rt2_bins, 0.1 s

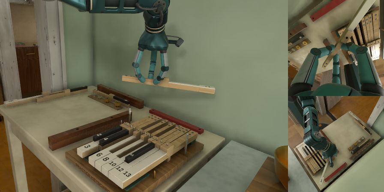R 372 -506 177, -2 3 -100, -99 10 2, 23, tips 0 -12 154, 21 12 153, -21 12 153. Base. Camera -321 -524 358, 94 5 -33, 7 -100 6

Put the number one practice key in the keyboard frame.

0 117 133 123 131 127 154 240 128 128 128 128 128 128 128 128 128 128 128 128
